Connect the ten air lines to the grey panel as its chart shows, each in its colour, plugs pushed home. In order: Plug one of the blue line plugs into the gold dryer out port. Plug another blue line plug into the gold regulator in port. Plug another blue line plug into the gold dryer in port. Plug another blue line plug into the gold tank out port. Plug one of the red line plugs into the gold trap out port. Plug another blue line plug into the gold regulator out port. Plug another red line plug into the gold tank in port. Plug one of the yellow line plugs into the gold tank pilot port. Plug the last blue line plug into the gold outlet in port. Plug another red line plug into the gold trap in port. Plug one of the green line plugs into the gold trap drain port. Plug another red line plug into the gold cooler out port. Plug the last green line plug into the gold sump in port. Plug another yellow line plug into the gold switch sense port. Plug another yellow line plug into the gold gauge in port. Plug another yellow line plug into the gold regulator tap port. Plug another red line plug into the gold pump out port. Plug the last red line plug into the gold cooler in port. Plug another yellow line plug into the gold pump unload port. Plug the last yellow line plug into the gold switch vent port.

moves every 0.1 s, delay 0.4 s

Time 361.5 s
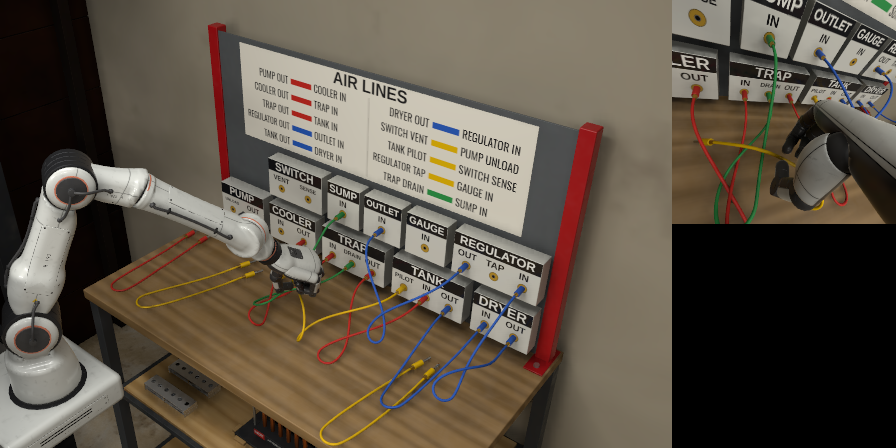C532 R477788633492597523595501530003t525549655i525585657m509562605r486557594l469555585e369673571

Rt500504500i500495500
Rt500504500
Rt500504500i501495499
Rt500505500i501495499
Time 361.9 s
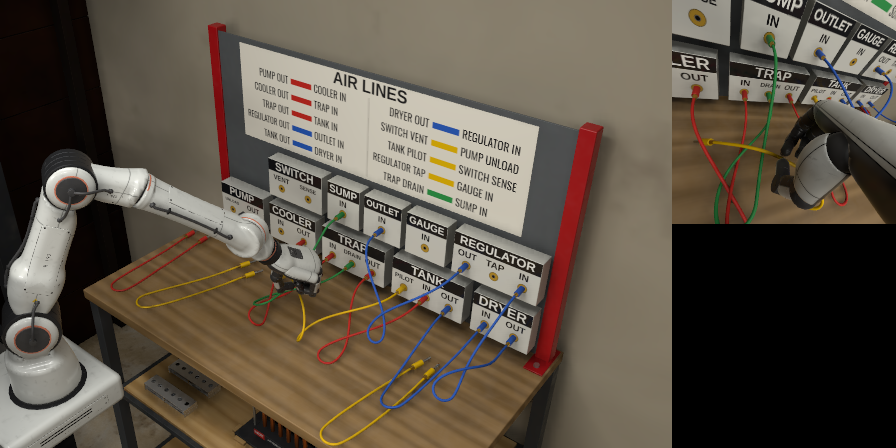C532 R477788633492597523595501530000t524552655i526579657m509562605r486557594l469555585e369673571

Rt500505499
Rt500503498i501497498r500500499l501500499
Rt500507496i501492495m500500497r500500497l501500497
Rt500508495i501491494
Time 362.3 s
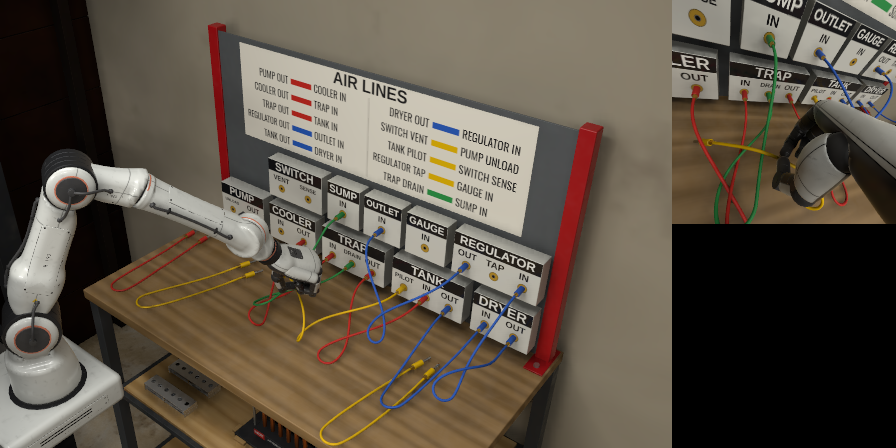C532 R477788633492597523595501530000t525556655i526575658m509562605r486557594l469555585e369673571

Rt500503496i500497496
Rt500493498i499508498m499499501r500500501l500500501
Rt500487499i498516499m499500503r500500502l500500502
Rt500486501i498516500l500500502
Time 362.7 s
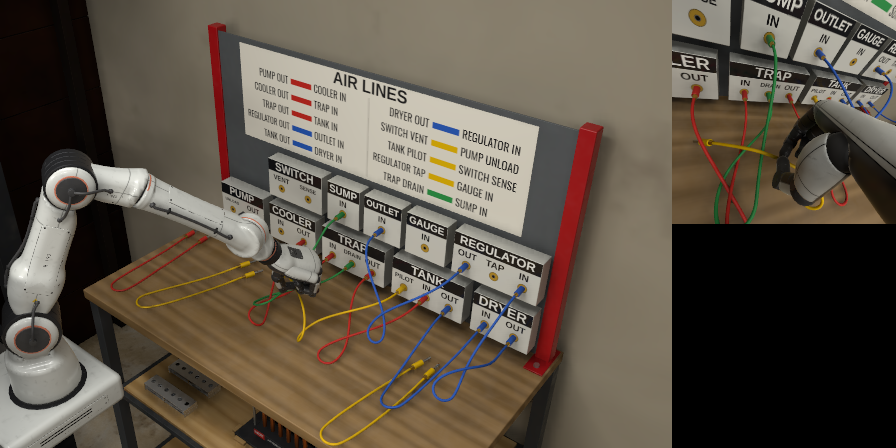C532 R477788633492597523595501530000t525556656i527575658m509562605r486557594l470555585e369673571

Rm500500502
Rt500497500i500503500
hold
hold
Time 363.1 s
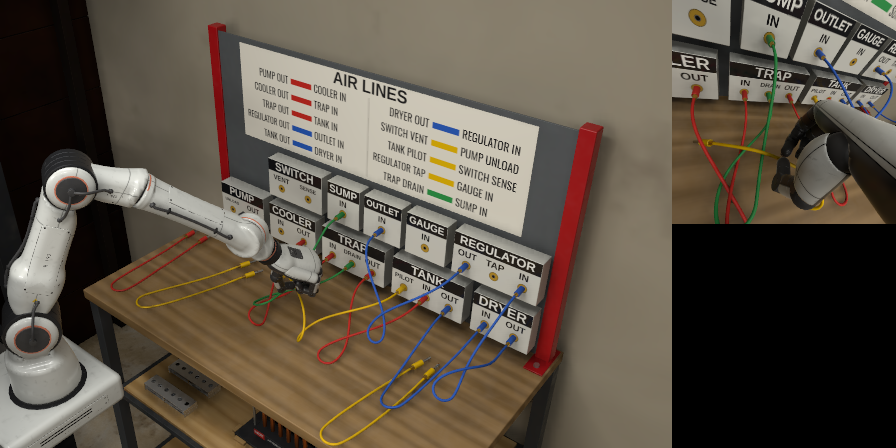C532 R477788633492597523595501530000t525550654i526582656m509562604r486557593l470555583e369673571

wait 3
R499500499
R499503499
R499506499
R499508500
R500507500
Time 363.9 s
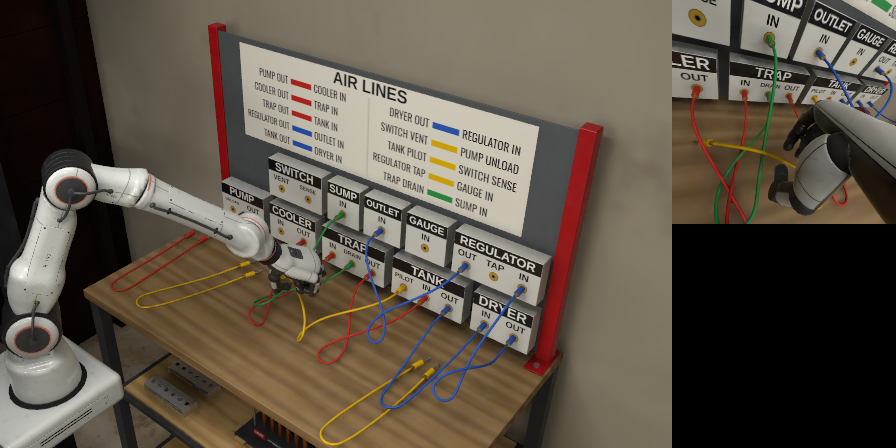C532 R477788633492597523595501530014t524542654i525592656m509562606r486557593l470555584e369673571

R500504500
hold
hold
Rt500505500i500497500
